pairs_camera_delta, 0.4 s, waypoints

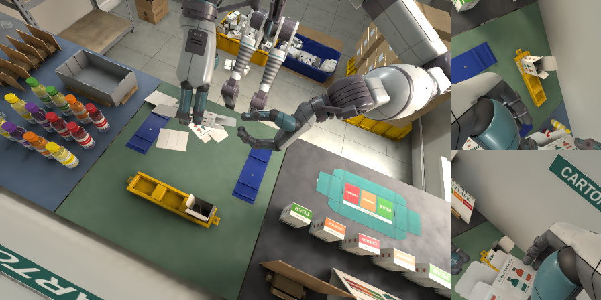R -62 -110 494, -14 46 88, -19 86 -48, 72, tips 21 10 154, 30 102 155, 6 104 155. L 55 -63 547, -98 -20 -1, 17 -81 -56, 25, tips 21 -35 154, 30 -80 155, 6 -80 154. Base. Camera 711, 12 -45 -88

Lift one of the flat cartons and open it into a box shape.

R: position x=+0 y=+0 z=+0 grip=-1 thumb thumb_x=+0 thumb_y=+0 thumb_z=+0 index index_x=+0 index_y=+0 index_z=+0 middle middle_x=+0 middle_y=+0 middle_z=+0 | L: position x=-40 y=-6 z=+2 rotation rx=-2.8 ry=-0.9 rz=-0.5 grip=-1 thumb thumb_x=+0 thumb_y=+0 thumb_z=+0 index index_x=+0 index_y=+0 index_z=+0 middle middle_x=+0 middle_y=+0 middle_z=+0 | base forward=+0 left=+0 turn_left=+0.0
